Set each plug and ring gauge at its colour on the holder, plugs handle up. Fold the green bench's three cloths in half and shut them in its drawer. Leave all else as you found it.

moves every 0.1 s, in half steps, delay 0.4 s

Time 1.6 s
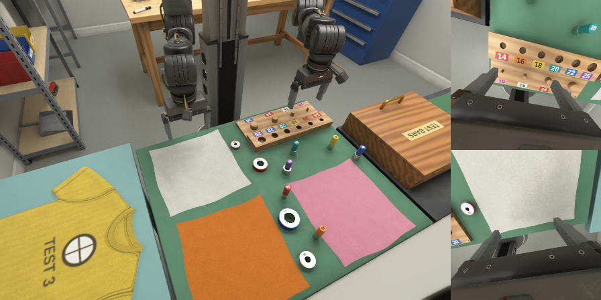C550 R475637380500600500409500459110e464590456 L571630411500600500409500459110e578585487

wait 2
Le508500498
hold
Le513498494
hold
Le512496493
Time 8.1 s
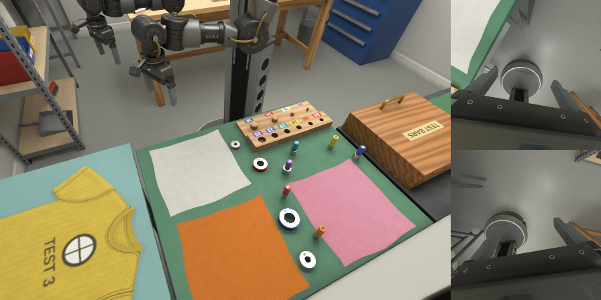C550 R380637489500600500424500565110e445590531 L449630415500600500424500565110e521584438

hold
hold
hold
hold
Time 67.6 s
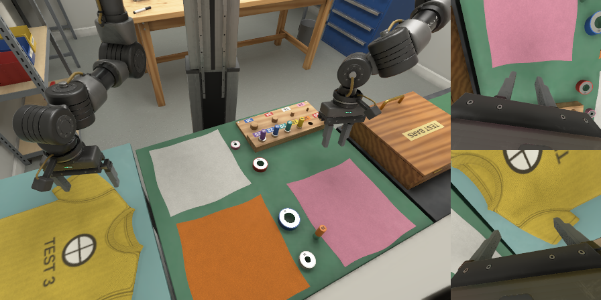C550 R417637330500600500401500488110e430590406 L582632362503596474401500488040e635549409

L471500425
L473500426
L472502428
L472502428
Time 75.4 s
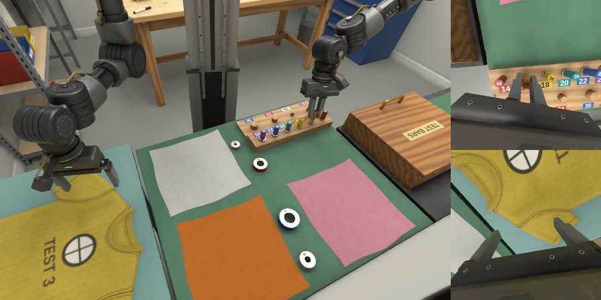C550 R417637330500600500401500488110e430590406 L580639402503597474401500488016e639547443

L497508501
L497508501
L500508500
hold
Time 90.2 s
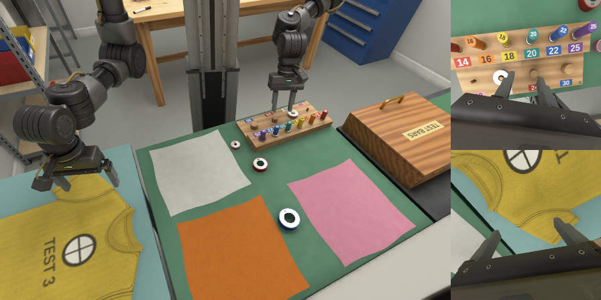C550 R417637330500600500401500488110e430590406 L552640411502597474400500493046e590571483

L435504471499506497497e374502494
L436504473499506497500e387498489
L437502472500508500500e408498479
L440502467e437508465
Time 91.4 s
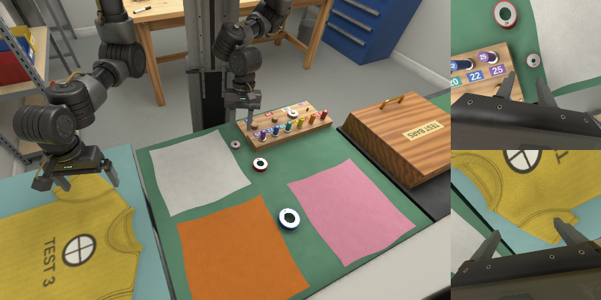C550 R417637330500600500401500488110e430590406 L514642387499596474400500506043e540585459

L501524498
L500512500
L500504500
hold
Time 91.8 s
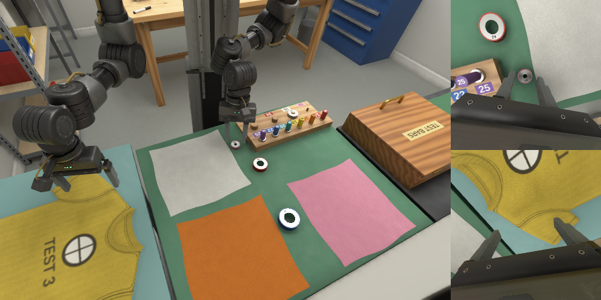C550 R417637330500600500401500488110e430590406 L512649381499597474400500506043e542587455

hold
L500500500500500500494
hold
hold
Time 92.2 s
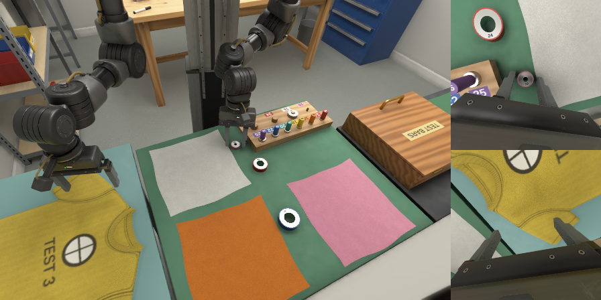C550 R417637330500600500401500488110e430590406 L512652380499597474400500506043e543586456

L500498500500500500494
hold
L500500500500500500494
hold
L500500500500500500494
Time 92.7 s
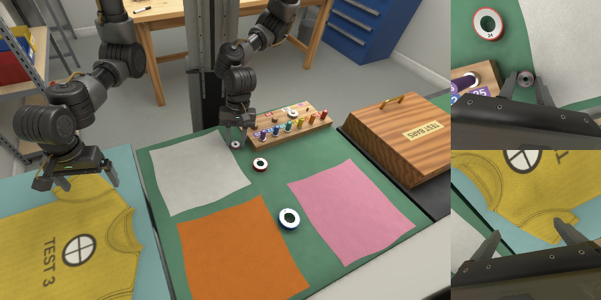C550 R417637330500600500401500488110e430590406 L512652380499597474400500506037e543586456

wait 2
L499486502
L501472503
L504458508e485498497
L508454517e483496503
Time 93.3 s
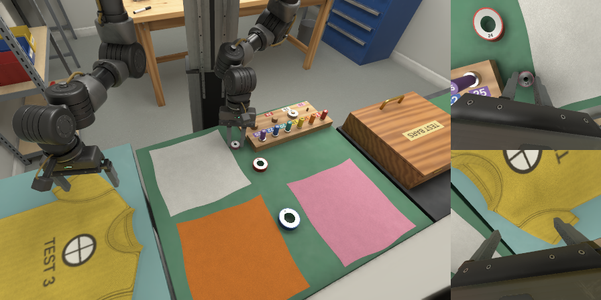C550 R417637330500600500401500488110e430590406 L512652380499597474400500506031e543586456

L517464538e489490531
L528482555e494480566
L537494564e500470589
L542498562e505464593
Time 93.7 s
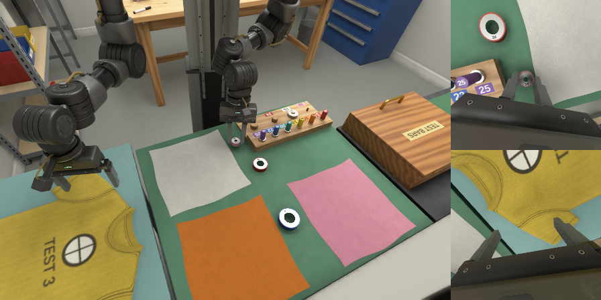C550 R417637330500600500401500488110e430590406 L512647381498597474400500506031e541586455

L552500552e521470579
L562500540e549480563
L568498532e574488548
L569498530e590490542
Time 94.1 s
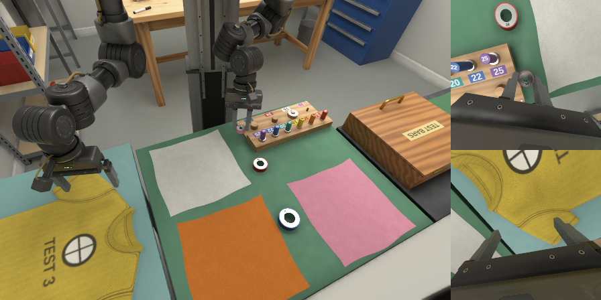C550 R417637330500600500401500488110e430590406 L517642391498597474400500506031e540582466

L569500530e600486539
L569500530
L566500530
L569498530
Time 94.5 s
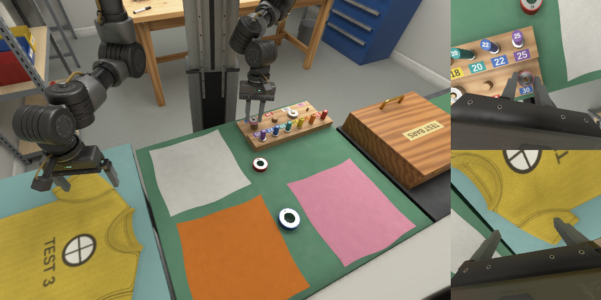C550 R417637330500600500401500488110e430590406 L530641401499597474400500506031e549577480

L569498530499500502500
L569498530
L569500530e640444486
L567500529e633442474
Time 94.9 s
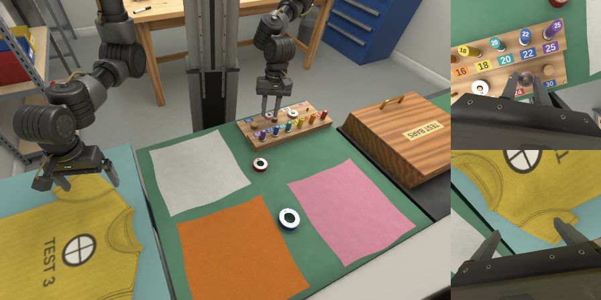C550 R417637330500600500401500488110e430590406 L544642407499597474400500506031e570573487

L567498529e617438473
L567498529e595438477
L565498529e579440479
L561500527e567444480
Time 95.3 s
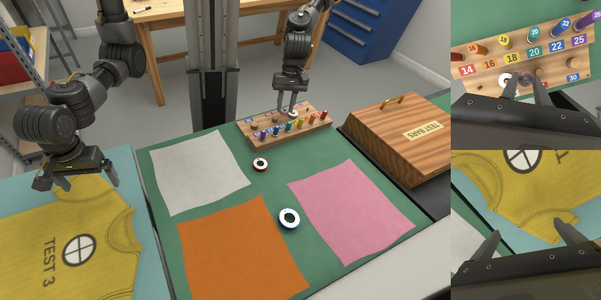C550 R417637330500600500401500488110e430590406 L559642414499597474400500506031e598563488

L552506523e547456484
L541512518e531470487
L527514511e517486492
L516512508e508494496
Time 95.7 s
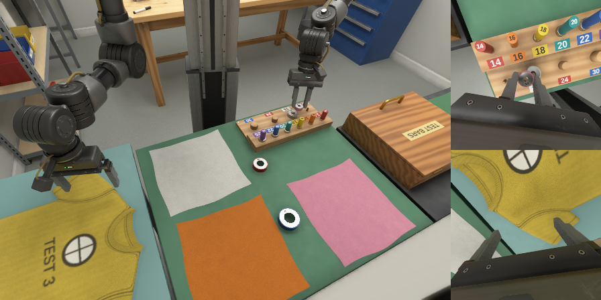C550 R417637330500600500401500488110e430590406 L573641420498597474400500506031e619550484

L507506504e501498498
L502502501
hold
hold
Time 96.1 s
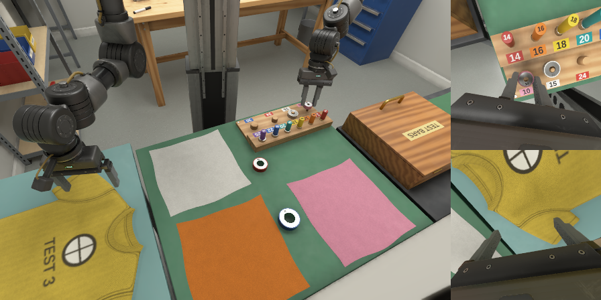C550 R417637330500600500401500488110e430590406 L582644424498597474400500506031e627543481

L500500500
L502500501
L502502501
L500504500
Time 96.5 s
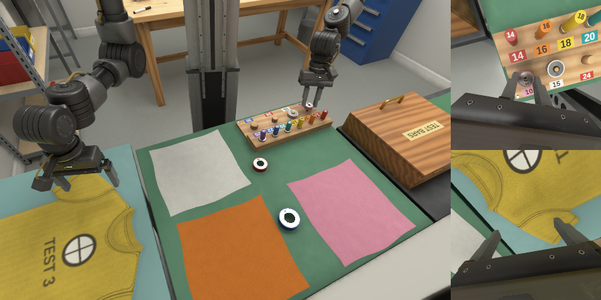C550 R417637330500600500401500488110e430590406 L583644424498597474400500506031e627543481

L498504499
L500506500
L500506500
L500508500
L500508500
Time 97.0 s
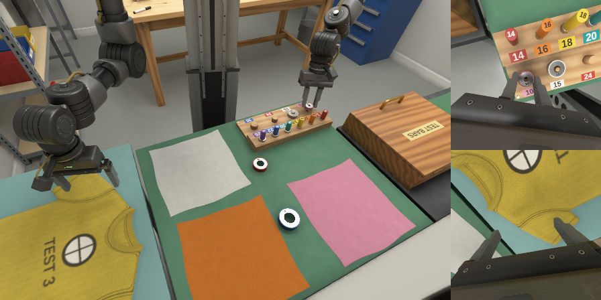C550 R417637330500600500401500488110e430590406 L583645425498597474400500506031e627543481

L500510500
L500510500
L500508500
L500504500
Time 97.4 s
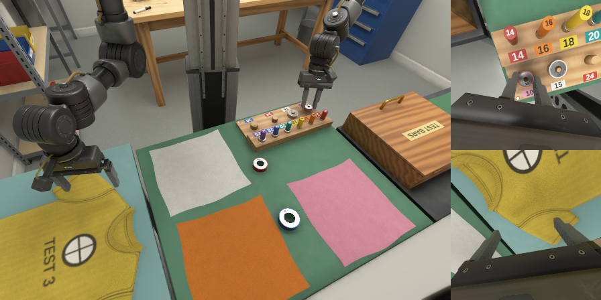C550 R417637330500600500401500488110e430590406 L583647425498597474400500506031e626544481

hold
hold
L500500500500500500511
hold
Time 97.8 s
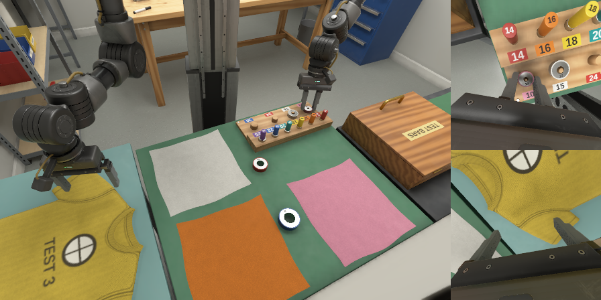C550 R417637330500600500401500488110e430590406 L583649425498597474400500506031e625545481

hold
hold
hold
hold
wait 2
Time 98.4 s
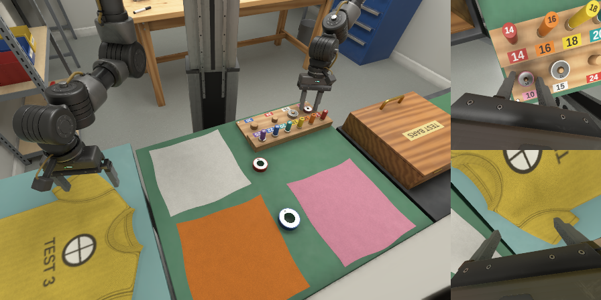C550 R417637330500600500401500488110e430590406 L583649424498597474400500506042e625545481

L499484502
L499468502500500500505
L499454497500498500500
L498448492500492500529
L496446481500482500500
L496450466501474498520
L494464445501478498500
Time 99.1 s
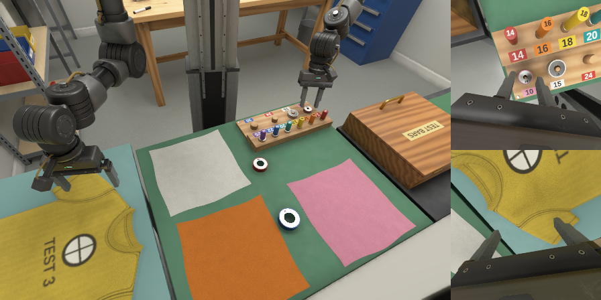C550 R417637330500600500401500488110e430590406 L583644425498597474400500506042e626543481

L489480430500488500500
L489494420
L487498416500498500500
L488500417
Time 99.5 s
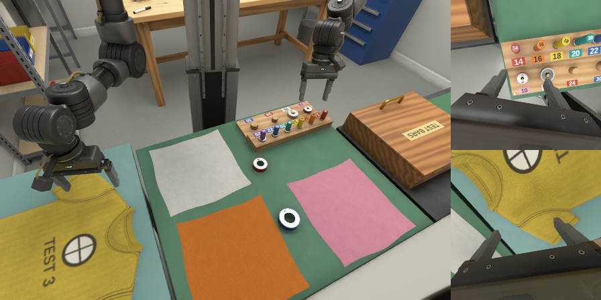C550 R417637330500600500401500488110e430590406 L582634419502597475400500492076e628541481

L489500420
L491502421
L491502421
L486506421
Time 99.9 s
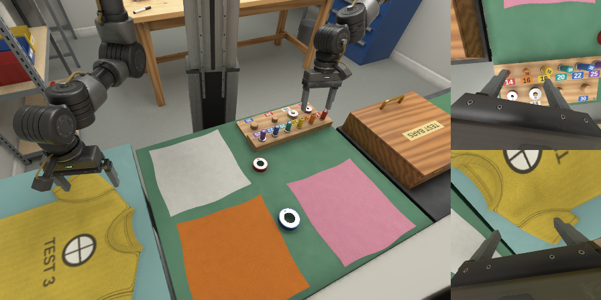C550 R417637330500600500401500488110e430590406 L580632402503597474401500488076e632548466

L478508422
L470510427e459538400
L465510428e465522399
L463512426e468510398
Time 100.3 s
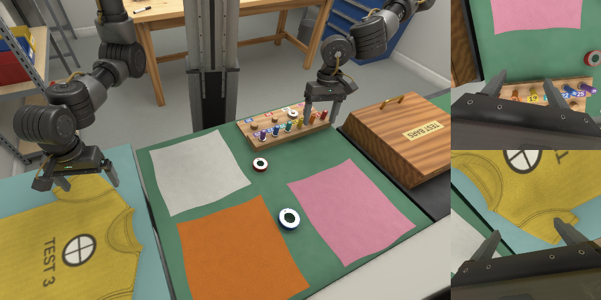C550 R417637330500600500401500488110e430590406 L578632385504596473401500488076e633556440

L463512426e469502404
L462512428e466500412
L462510428e460504427
L460510427e454510440
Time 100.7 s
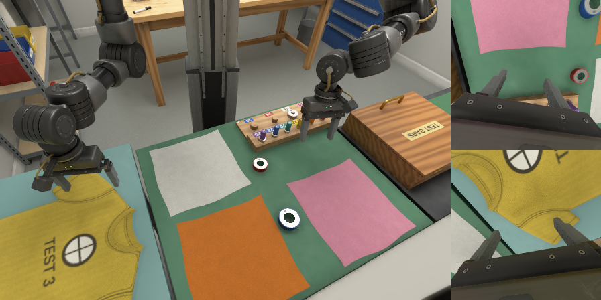C550 R417637330500600500401500488110e430590406 L571634369503597474401500488076e626563420

L462510428e453512449
L462510428e453510451
L465510428e453506451
L465510428e453502451
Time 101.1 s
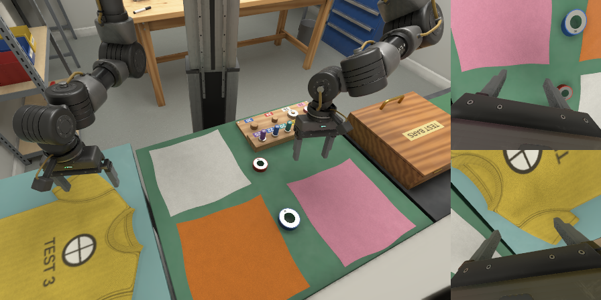C550 R417637330500600500401500488110e430590406 L563637351503597475401500488076e616564398

L463510426
L462510428
L462510428
L467518434
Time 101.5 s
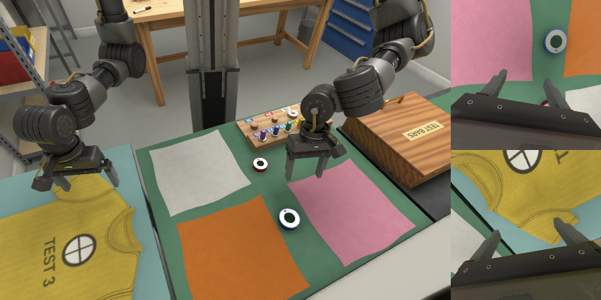C550 R417637330500600500401500488110e430590406 L555639336503597475401500488076e606566387

L473528443
L484538463
L493542481
L500536493
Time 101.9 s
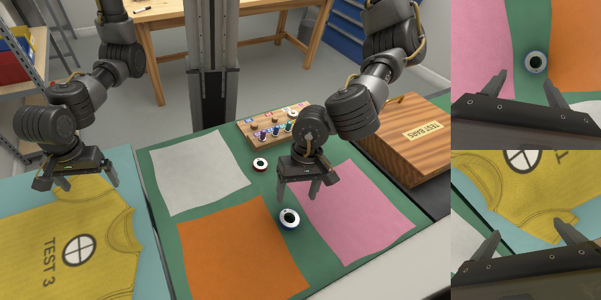C550 R417637330500600500401500488110e430590406 L548641322503597475401500488076e597565380

L502526497
L503512499
hold
L500500500
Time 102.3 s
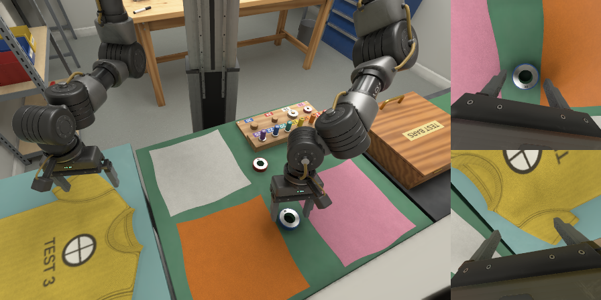C550 R417637330500600500401500488110e430590406 L545649315503597475401501488076e590565375

hold
L500500500500500500494
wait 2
L500500500500500500494
hold
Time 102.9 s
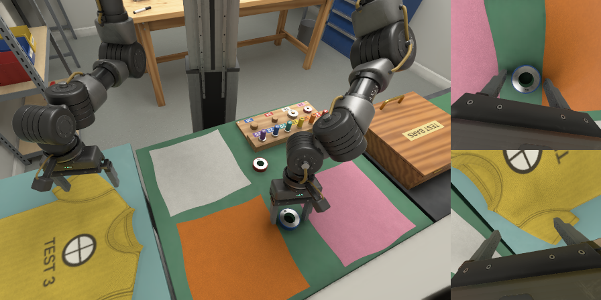C550 R417637330500600500401500488110e430590406 L546652315503597475401500488076e589566375

L500500500500500500494
hold
L500500500500500500494
hold
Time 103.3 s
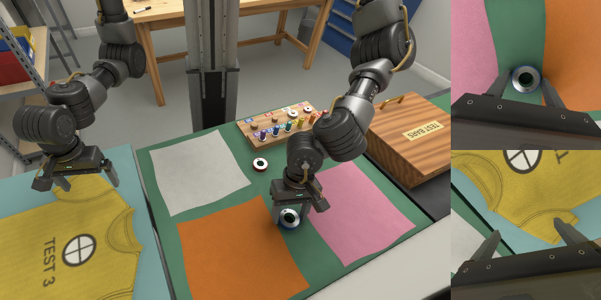C550 R417637330500600500401500488110e430590406 L546652315503597475401500488065e589566375

L500498500500500500494
hold
hold
hold
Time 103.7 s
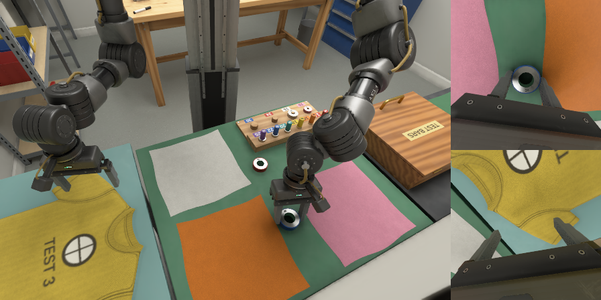C550 R417637330500600500401500488110e430590406 L546652315503597475401500488054e589566375

hold
hold
hold
L499498502
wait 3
Le499510512
Le493526529
L499498502e486536539
L499498502e482536544
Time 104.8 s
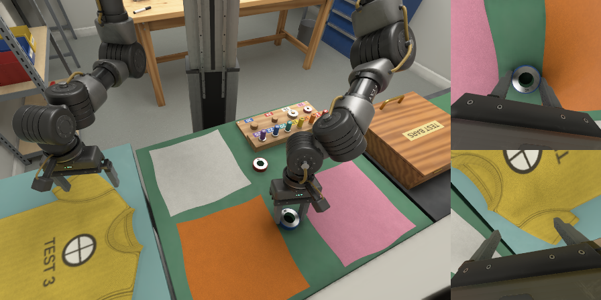C550 R417637330500600500401500488110e430590406 L546652315503597475401500488054e589566375

Le480534544
Le478532543
Le476532542
Le476528539
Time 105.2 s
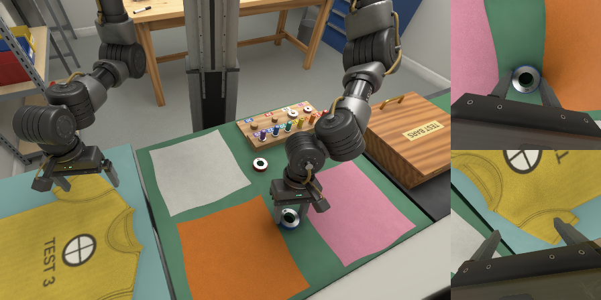C550 R417637330500600500401500488110e430591406 L546652315503597475401500488054e587570380

hold
hold
hold
L500496500
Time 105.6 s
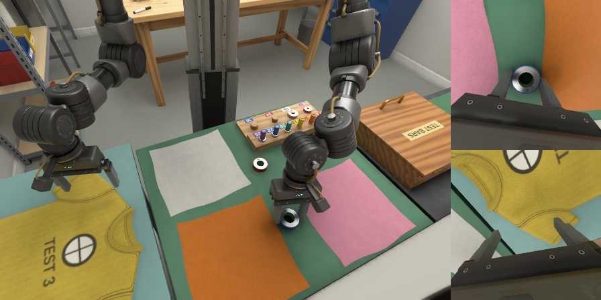C550 R417637330500600500401500488110e430590406 L545652315503597475401500488054e582577388

L501484503
L498468506
L492456516
L484450528
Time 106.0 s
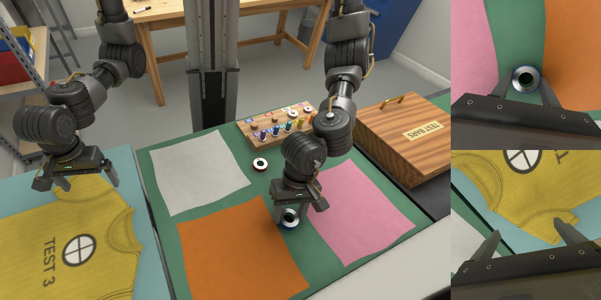C550 R417637330500600500401500488110e430590406 L545652315503597475401500488054e580579391

L474464545500502500500
L466484561500504500500
L462496571500504500500
L462498571500504500500
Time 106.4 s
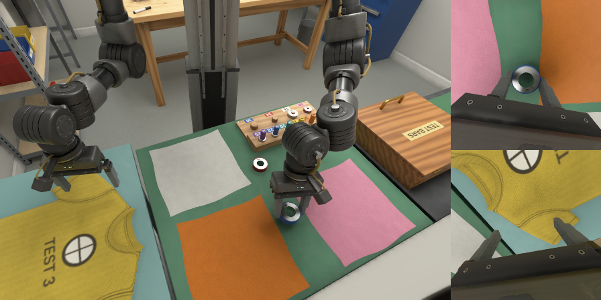C550 R417637330500600500401500488110e430590406 L544645317503597474401500488054e579580393

L461498572500504500500
L462500571500504500500
L460500570500504500500
L460500570500504500500
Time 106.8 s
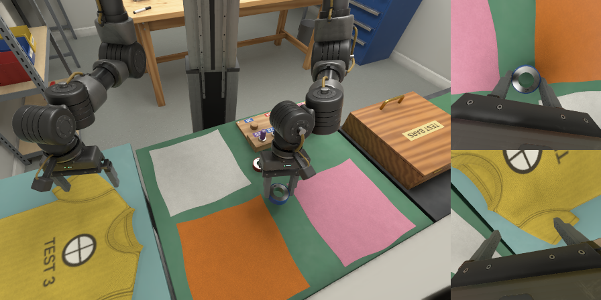C550 R417637330500600500401500488110e430590406 L536641332502597474400500491054e575586406

L462500571500504500500
L463500572
L462498571500504500500
L463498569500504500500
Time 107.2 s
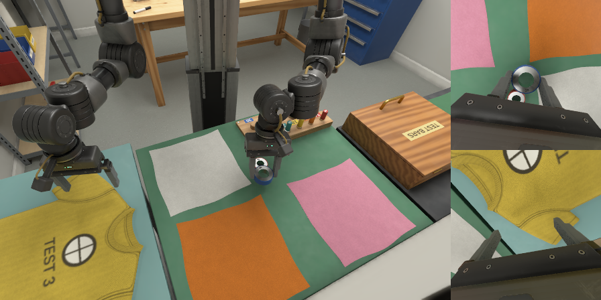C550 R417637330500600500401500488110e430590406 L528641346502597474400500494054e575588416

L462500571502504501500
L463500572502504501500
L468500575
L478498575500502500500
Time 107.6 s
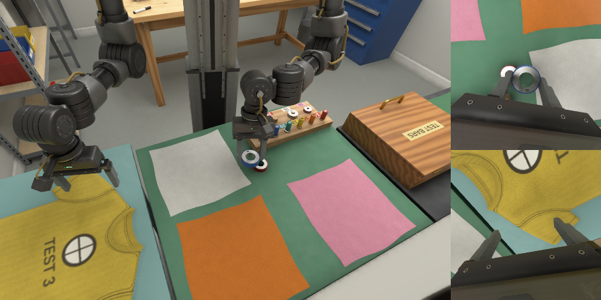C550 R417637330500600500401500488110e430590406 L521641359502596474400501496054e577589420

L488500579
L497500580
L514498572
L532500567
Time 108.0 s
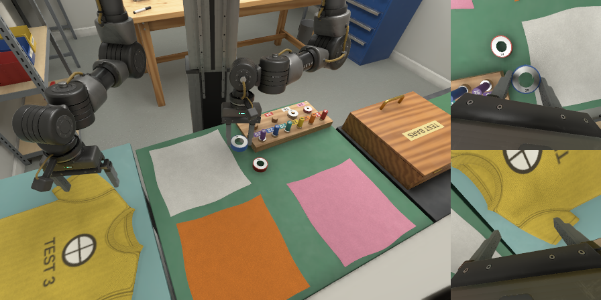C550 R417637330500600500401500488110e430590406 L513641377501597474400500498054e581588421

L549502553
L559502538
L556504528
L546508521
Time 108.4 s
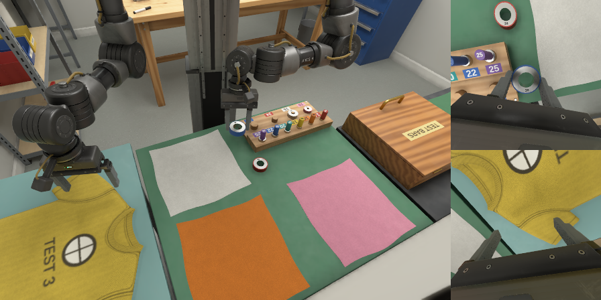C550 R417637330500600500401500488110e430590406 L514641391501597474400500498054e586587421

L532512514
L519512508
L509508504
hold
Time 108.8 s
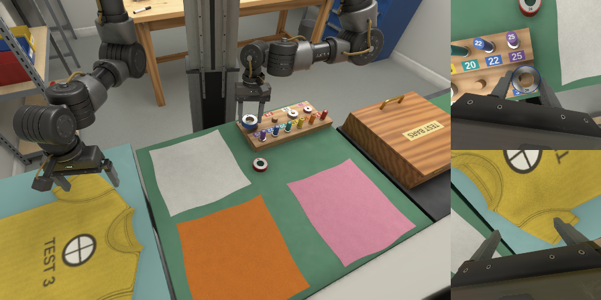C550 R417637330500600500401500488110e430590406 L527642400500597474400500499054e600581416

hold
hold
hold
hold
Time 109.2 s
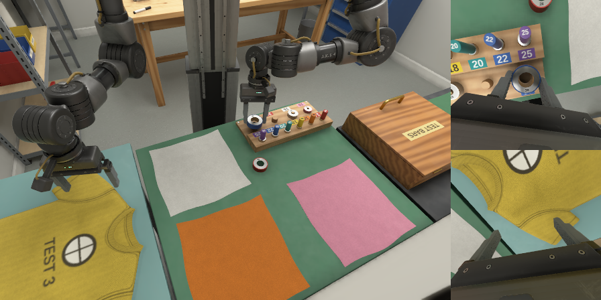C550 R417637330500600500401500488110e430590406 L529644401500597474400500499054e602579411

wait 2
L500500500
L502502501
hold
L500502500
L500506500
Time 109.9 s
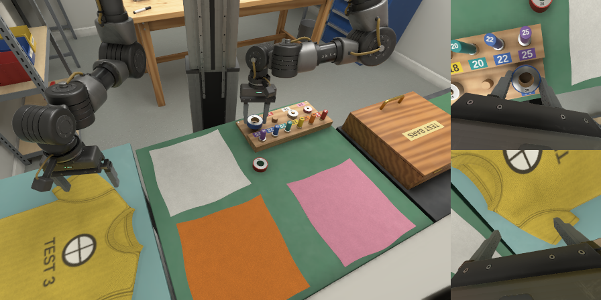C550 R417637330500600500401500488110e430590406 L529644401501597474400500499054e602578411

L500506500
L500506500
L499508502
L500508500
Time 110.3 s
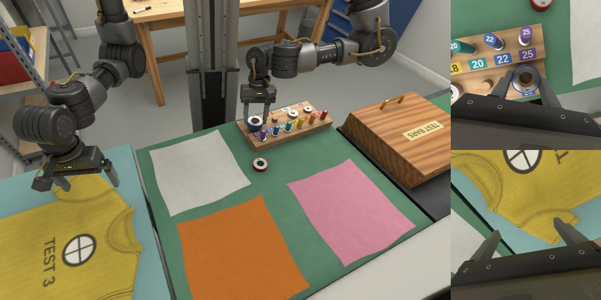C550 R417637330500600500401500488110e430590406 L529645401501597474400500499054e602578410

L500510500
L500510500
L500508500
hold
